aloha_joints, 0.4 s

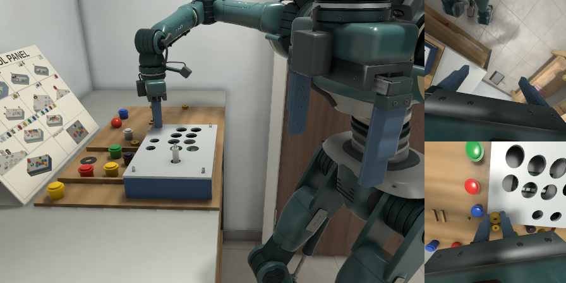R joints 104 62 -114 111 -87 77 -130, 423 -292 82, 0 0 -100, 6 100 0, 23. L joints 107 71 -80 124 -70 108 -123, 335 289 256, 0 0 -100, 0 100 0, 110. Torso joints 408. Base. Camera 546 537 401, -29 -86 -42, -95 32 -1
[1.873, 1.235, -1.392, 2.157, -1.217, 1.893, -2.152, 1.00, 1.819, 1.080, -1.984, 1.932, -1.527, 1.348, -2.262, 0.21, 0.408, 0.000, 0.000, 0.000]

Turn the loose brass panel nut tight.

[1.874, 1.235, -1.392, 2.156, -1.216, 1.894, -2.152, 1.00, 1.826, 1.080, -1.992, 1.934, -1.527, 1.345, -1.397, 0.12, 0.407, 0.000, 0.000, 0.000]
